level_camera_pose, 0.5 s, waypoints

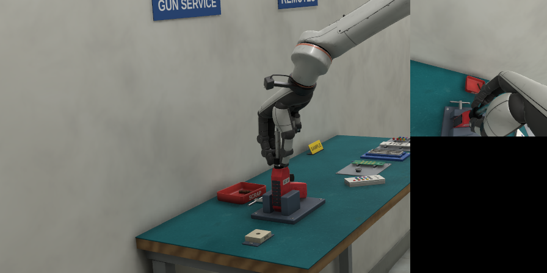R 155 376 1550, 1 100 -1, -45 1 89, 18, tips 21 47 176, 34 86 178, 9 86 177, -14 61 80, -31 59 72. Base. Camera 1305, -1 20 98, 100 7 0
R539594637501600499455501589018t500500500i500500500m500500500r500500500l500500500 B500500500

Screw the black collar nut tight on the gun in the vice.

R539594638501600500538500592003t505526491i497485495m499489495l501500500
